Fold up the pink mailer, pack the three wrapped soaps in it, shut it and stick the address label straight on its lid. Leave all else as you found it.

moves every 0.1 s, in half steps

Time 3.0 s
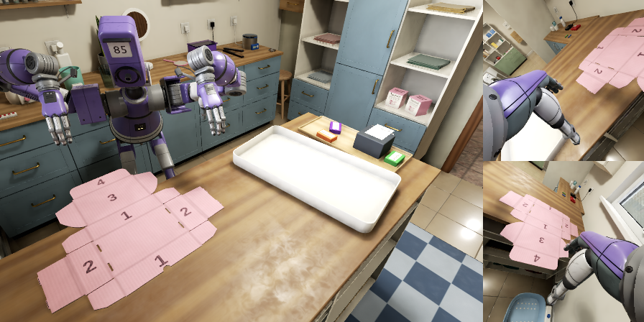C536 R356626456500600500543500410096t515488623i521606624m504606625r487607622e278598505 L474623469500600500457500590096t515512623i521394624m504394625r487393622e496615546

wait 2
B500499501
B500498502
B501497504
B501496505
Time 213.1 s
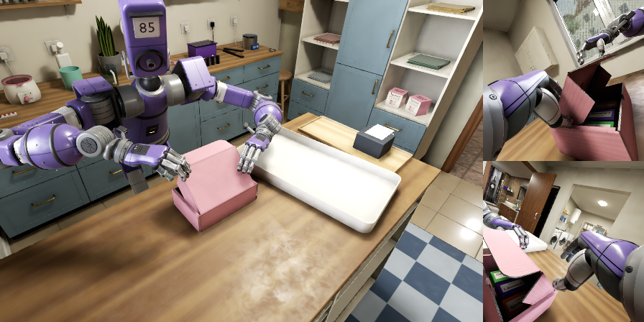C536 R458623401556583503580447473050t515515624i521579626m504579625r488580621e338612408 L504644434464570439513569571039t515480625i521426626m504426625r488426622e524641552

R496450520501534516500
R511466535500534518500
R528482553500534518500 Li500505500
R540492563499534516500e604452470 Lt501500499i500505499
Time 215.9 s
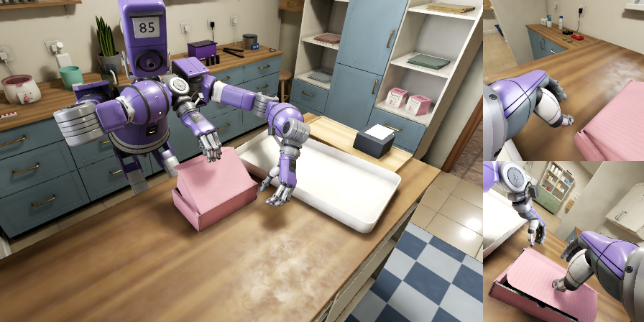C536 R479629432519596478561471427051t515514625i521579626m504579625r488580621e401590406 L522655413443581491468488594039t515480625i521426625m504425625r488425622e527626514

L429522455517494507500
L443516470
L474506487502498500500
hold
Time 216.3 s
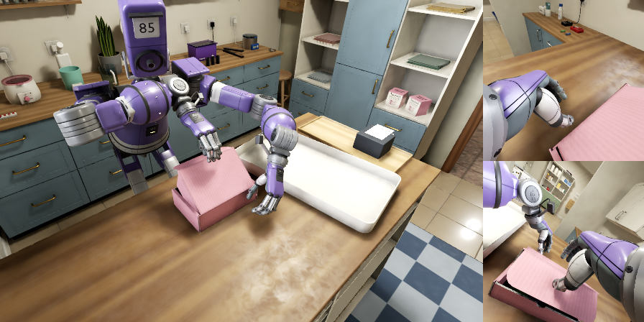C536 R479629432519596478561471427050t515514625i521579626m504579625r488580621e401590406 L513657408441581494466482593039t515480625i521426625m504425625r488425622e525625507

hold
R500506502 L481500502
R500512502 L467500502
R500524502 L475502501
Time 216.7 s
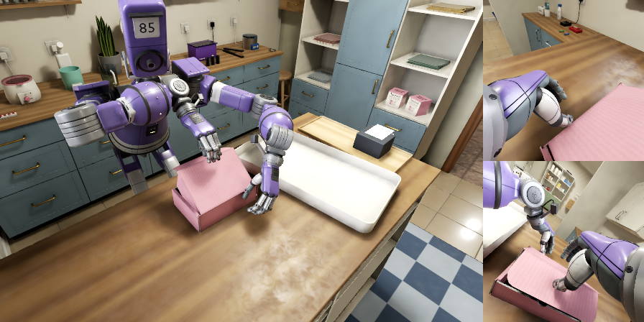C536 R478630432519596478561471427050t514514625i521579626m504579625r488580621e401590406 L509657408442581494466483593037t514478625i521426625m504425625r488425622e525625508

R502532498 Lt500502500
R508532491t500503499 Lt501504500
R511526484t501504499 Lt501505500
R514522480 Lt501506500
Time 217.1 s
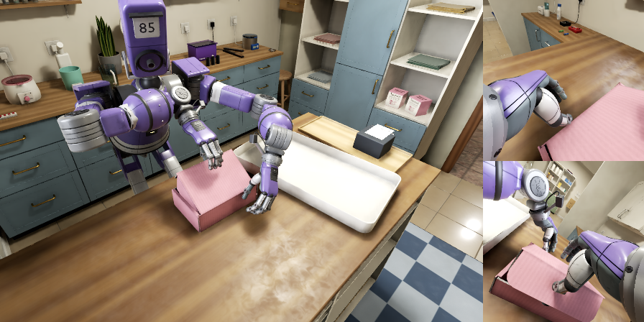C536 R480636430518596478562471427055t514509624i521579626m504579625r488580621e402594406 L508657408441581494466483593036t514477624i521426625m504425625r488425622e525625508

R516522481t502508500 Lt502507500
R511526488t501511500 L498502500500498500500t502508500
R500532498t502513500e502508498 Lt502509501
R495532505t502514500e501510496
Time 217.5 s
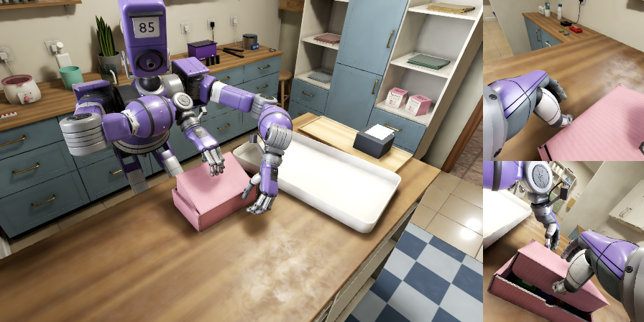C536 R480641430518596478562471427055t514509624i521579626m504579625r488580621e402596405 L509657408441581494466483592037t514478624i521426625m504425625r488425622e525625508

R493528507t502515500 Lt502509501
R492530509t502514500 Lt502510501
R492526511500500500500t502513500
R491514513504500503500t502511499 Lt502511501
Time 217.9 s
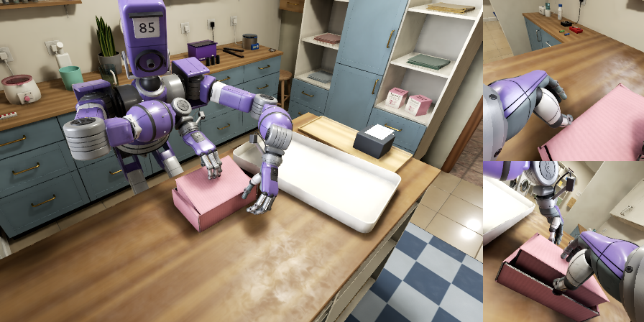C536 R478646432518596479562472427048t515516625i521579626m504579625r488580621e403599405 L509657408442581493466483592037t515478624i521426625m504425625r488425622e525625508

R492498511509500508500
R495498505516500513500
R498504502523500519500t502507499 Lt502510500
R500512502526500522500t502505500m500497501e495504497
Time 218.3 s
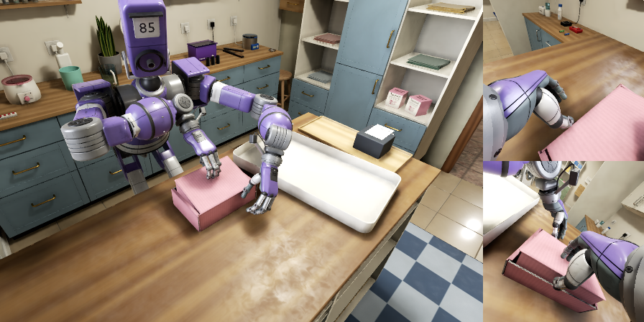C536 R477646434507599491564488424048t516518624i521580626m504582625r488580621e403600404 L508657408442581493466483592042t515483624i521426625m504425625r488425622e525625508

R500516502525500519500e498504500 Lt502507500
R500518502516500511500t501504500m500496501
R500520502507500506500t500503499 Lt502504500
R500518502m500496500
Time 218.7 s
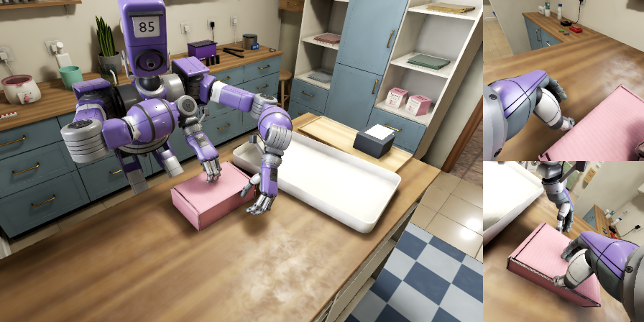C536 R476649434500600500564500423043t517521624i521579626m504579626r488580621e402601404 L508657408441581494466483592045t516486624i521426625m504425625r488425622e525625508

R500514502t499497500m500497499 Lt502501500
R500510502t499494500 Lt501500501
Lt501499501
Rt499496500m500501500 Lt500498501
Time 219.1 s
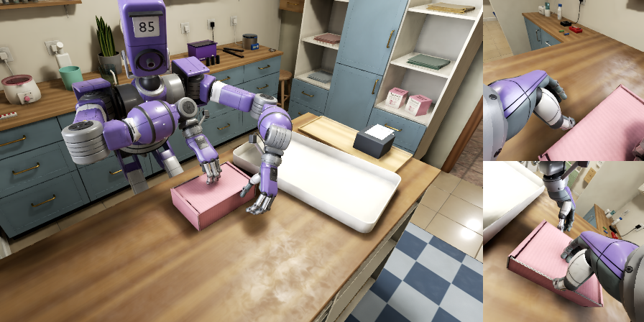C536 R476650434500600500564500423048t516516624i521580625m504577625r488580621e402602404 L508657408441581493466483592045t516485625i521426625m504425625r488425622e525625508

Rm500502500 Lt500497500
Lt499496500
Lt499497499
R500500500t500503500i500497500m500497500r500498500 L500498498t499496499i500501500m500502499r500502500
R500488500t500505500i500495500m500496500r500495500 L508486491t500491498i500503500m500503499
R498470498500496502500 L515470487498502500500t499498500i500501500m500502500
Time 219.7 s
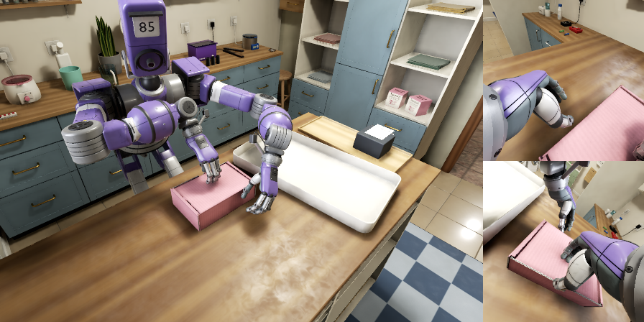C536 R476650434500600500564500423045t515517624i521577625m504576625r488578621e402601404 L509656407441581494466482592037t515479624i521427625m504427625r488426622e525624507

R492446478500484502500t500510499i500495499m500498500 L520450500487504493500t500492499i500503500m500502500
R487430454500470502500t501523495i500488498m500494499 L523434519476508487500t500502501i500500501m500500501
R480434437499464504500t500502500i500497500m500499500 L525426528470510486500
R478448428499462504500t500492502i500503501 L525428528468510485500i500499500
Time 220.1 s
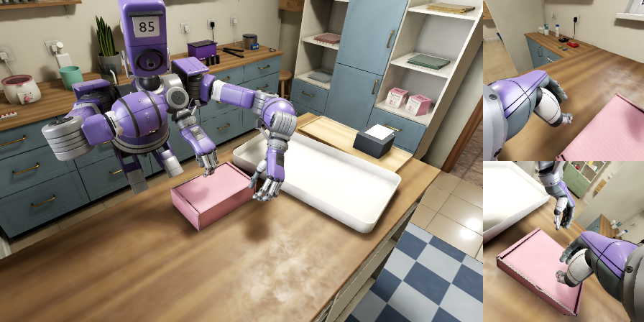C536 R474637426498600499577501437022t516533622i521568624m504572625r488575621e391598402 L514643409447583484470499595033t515476624i521428626m504428626r488427622e527622513

R476470418499462504500t499486503m500503501e421504488 L530440533468510485500
R475488411499462504500e431518490 L533452537470510486500
R472496407499462504500t500498500e440522494 L542466543470510486500
R472500405499462504500 L547478548468510485500e507514565
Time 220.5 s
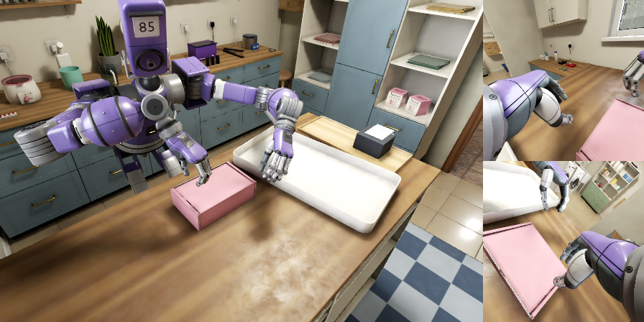C536 R468633407495600498592504461040t515519625i521574626m504574625r488575621e376600400 L522632417455583468478525594035t515478625i521428625m504428626r488427622e530623525

R470500404499462504500 L554494556468510485500
R472498405497462504500 L558494557468510485500
R472502407497462504500 L558506557470510486500
R471500402497460505500 L560504559471510484500
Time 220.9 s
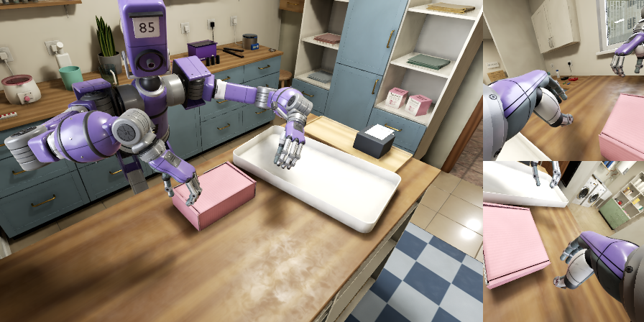C536 R462632387494600496599506488040t515520625i521574626m504574625r488575621e370604399 L534630428461579452489548587035t515478625i521428625m504428626r488427622e529628538

R470502404499460506500 L560504559471510484500
R475502413499464504500 L558504559470510486500
R484502446498478502500 L558504557470510486500e491524523
L558504557471510484500e493520513
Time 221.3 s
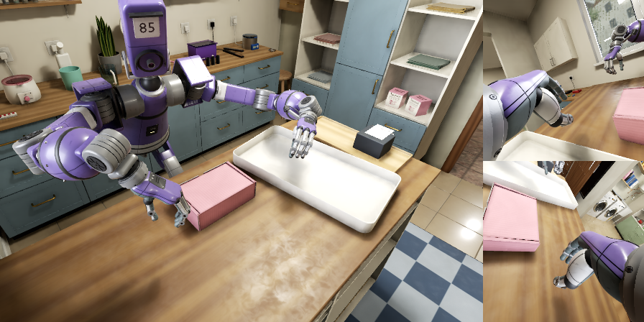C536 R456633369493600495599508512040t515520625i521574626m504574625r488575621e375606399 L547631440466570437501567574035t515478625i521428625m504428626r488427622e527634546

L560504559469512483500e493520503
L556504556469512483500e496520489
L558504555471510484500e497522473
L553504550474510487500e499516463
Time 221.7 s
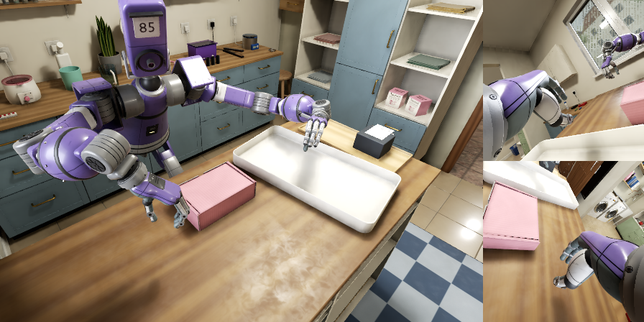C536 R456633369492600494599508513040t515520625i521574626m504574625r488575621e375606399 L560630452468558425515582556035t515478625i521428625m504428626r488427622e526639545

L532506531484506491500
hold
hold
L498500498502502500500
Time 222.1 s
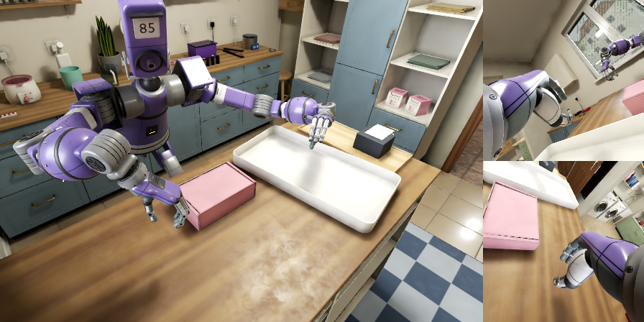C536 R456633369492599494599509513040t515520625i521574626m504574625r488575621e375606399 L564631456469553421520585549035t515478625i521428625m504428626r488427622e526640542

R500500500
hold
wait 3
B500501500
B499503499
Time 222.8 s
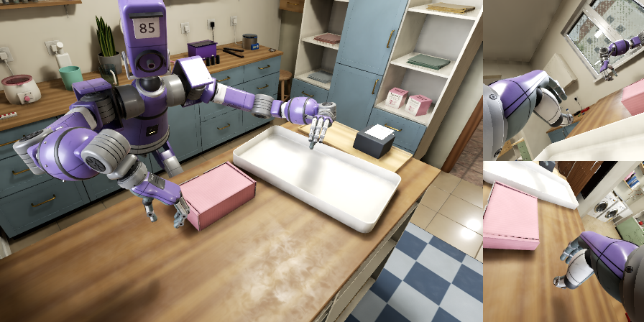C536 R456633369492599494599509513040t515520625i521574626m504574625r488575621e375606399 L564631456468553422520585549035t515478625i521428625m504428626r488427622e527640541

B498506498
B498508497
B497509497
B497511497
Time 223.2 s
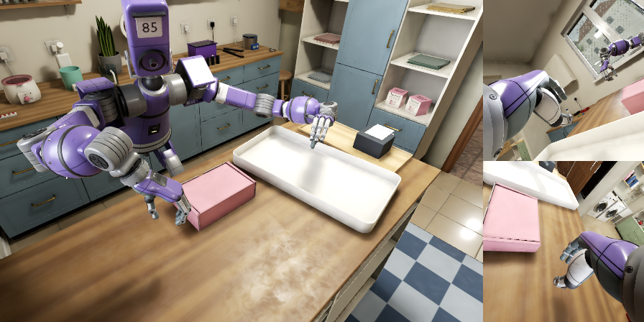C536 R457633372492599494599509512040t515520625i521574626m504574625r488575621e376606402 L566631457467553422520585549035t515478625i521428625m504428626r488427622e529640543

B496513496
B496515495
B495516495
B495518494
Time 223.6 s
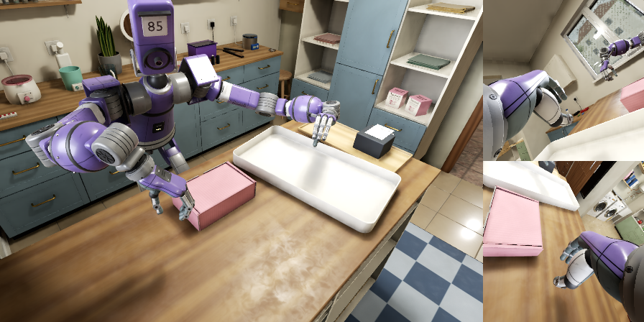C536 R459633376492599494599509510040t515520625i521574626m504574625r488575621e378606407 L568631461466553422521585549035t515478625i521428625m504428626r488427622e533640546

B494519494
B494522493
B493523492
B493524492
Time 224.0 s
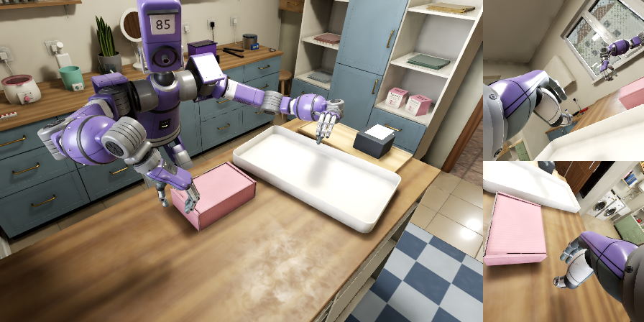C536 R461633383492599494599509508040t515520625i521574626m504574625r488575621e381606415 L573631465465553423522585548035t515478625i521428625m504428626r488427622e539640551

B492526492
B492528491
B492529490
B491530490
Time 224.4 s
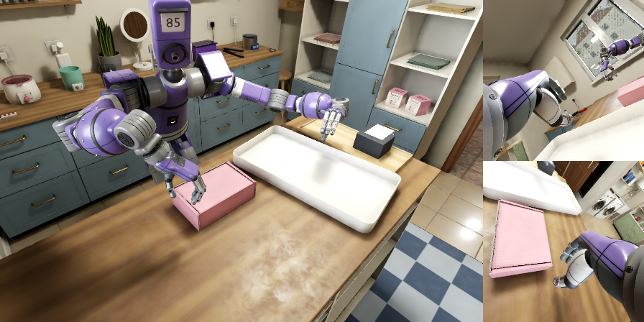C536 R465633391492599494599509506040t515520625i521574626m504574625r488575621e386606426 L578631470463553424523585548035t515478625i521428625m504428626r488427622e547640557

B491531490
B490533490
B490534489
B490534489
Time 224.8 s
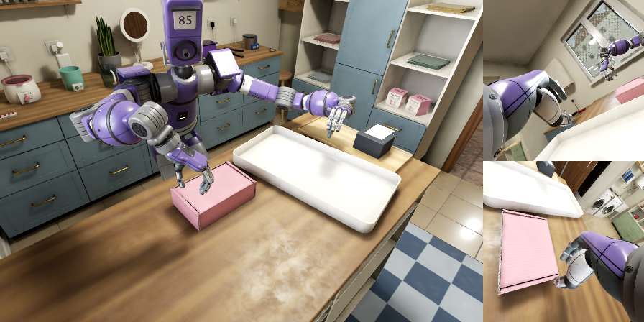C536 R469633401492599494600509503040t515520625i521574626m504574625r488575621e392606438 L585631476460553425525585547035t515478625i521428625m504428626r488427622e556640565

B490535488
B490537488
B489538488
B489538488
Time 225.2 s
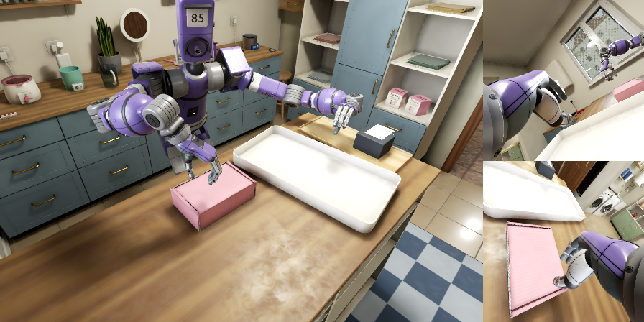C536 R475633412491599495600509499040t515520625i521574626m504574625r488575621e398606452 L593631483458553427527585546035t515478625i521428625m504428626r488427622e568640572

B489538488
B489539487
B489540487
B489540487
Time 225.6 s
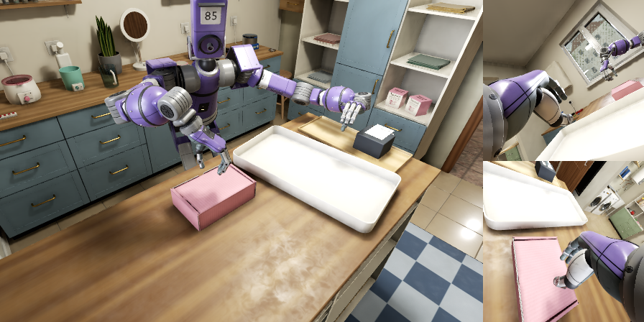C536 R481633423491599495600509495040t515520625i521574626m504574625r488575621e406606466 L602631490455553428528585545035t515478625i521428625m504428626r488427622e580640580

B488541487
B488541487
B488541487
B488542486
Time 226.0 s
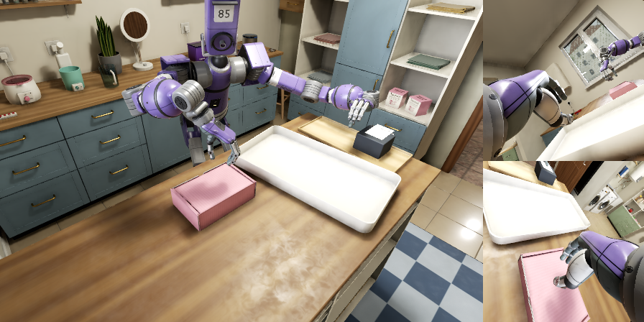C536 R488633435491599495599508491040t515520625i521574626m504574625r488575621e415606481 L612631497452553430530585544035t515478625i521428625m504428626r488427622e593640588

B488541487
B488540487
B488541487
B489540487
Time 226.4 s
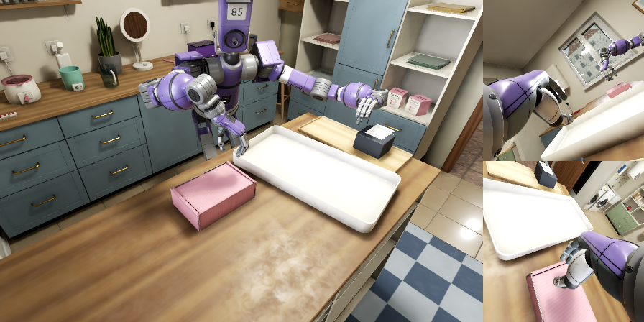C536 R495633446491599496599508487040t515520625i521574626m504574625r488575621e424606495 L621631503449553432532585543035t515478625i521428625m504428626r488427622e607640595

B489540487
B489540487
B488540487
B489539488
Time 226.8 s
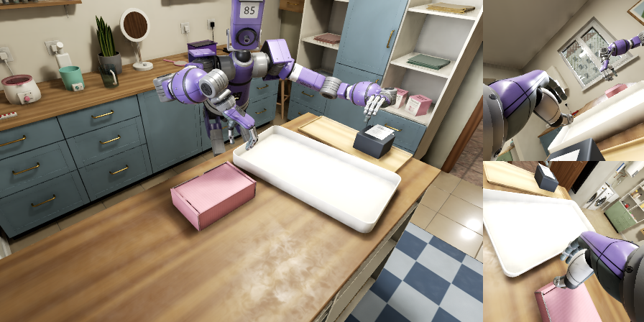C536 R503633457491599496598509483040t515520625i521574626m504574625r488575621e434606509 L631631509447553434534585541035t515478625i521428625m504428626r488427622e620640601

B489538488
B489536488
B489536488
B490536488
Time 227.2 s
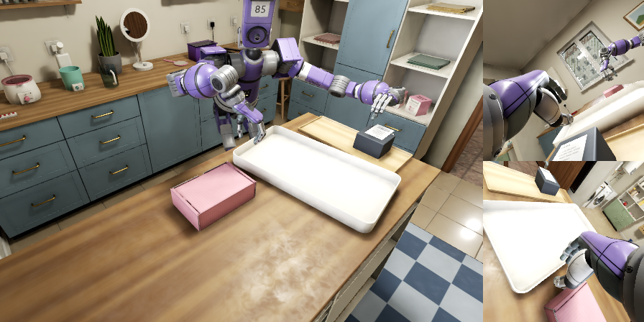C536 R510633467491600497598508480040t515520625i521574626m504574625r488575621e444606522 L641631514444553436535585540035t515478625i521428625m504428626r488427622e633640607

B491534489
B490534489
B490533489
B491531490
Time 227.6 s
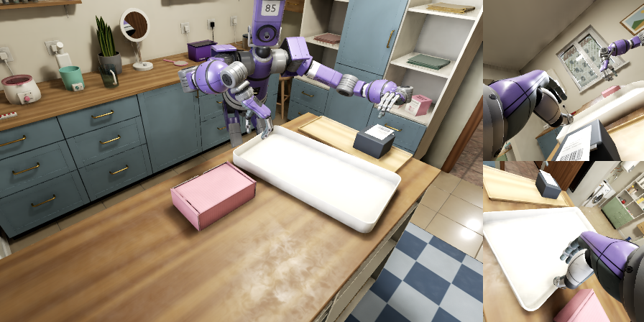C536 R518633476490599497597509476040t515520625i521574626m504574625r488575621e453606532 L649631518442553438536585539035t515478625i521428625m504428626r488427622e645640611

B492530491
B492528491
B492528491
B492526491
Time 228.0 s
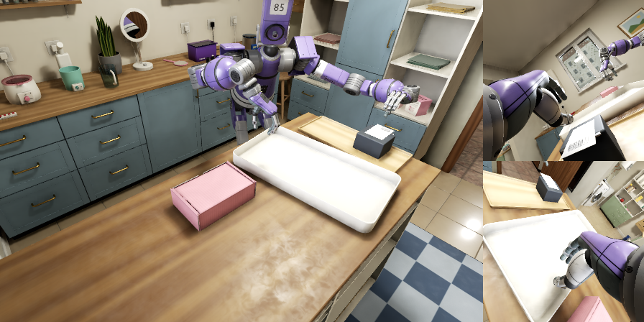C536 R524633483490599497596509474040t515520625i521574626m504574625r488575621e461606541 L657631522440553440537585538035t515478625i521428625m504428626r488427622e655640615

B493524492
B493523493
B494521493
B494520494
